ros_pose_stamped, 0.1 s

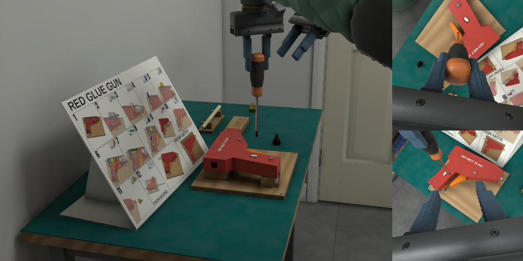R 563 0 289, 55 45 -71, 60 -80 -5, 50. L 637 110 286, -2 0 -100, 94 35 -1, 28. Base. Camera 574 1326 594, 16 -92 -36, -99 -16 -3
right_pose: {position: {x: 0.5629, y: 0.0005, z: 0.2892}, orientation: {x: -0.880, y: -0.281, z: -0.356, w: 0.143}}
right_gripper: {position: 0.0501}
left_pose: {position: {x: 0.6365, y: 0.1095, z: 0.2862}, orientation: {x: -0.569, y: -0.822, z: 0.004, w: 0.007}}
left_gripper: {position: 0.0285}
base: {forward: 0.0000, left: 0.0000, turn_left: 0.000}

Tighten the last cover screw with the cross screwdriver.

right_pose: {position: {x: 0.5627, y: 0.0002, z: 0.2892}, orientation: {x: -0.879, y: -0.281, z: -0.357, w: 0.143}}
left_pose: {position: {x: 0.6299, y: 0.1194, z: 0.2877}, orientation: {x: -0.390, y: -0.921, z: 0.005, w: 0.006}}
left_gripper: {position: 0.0161}
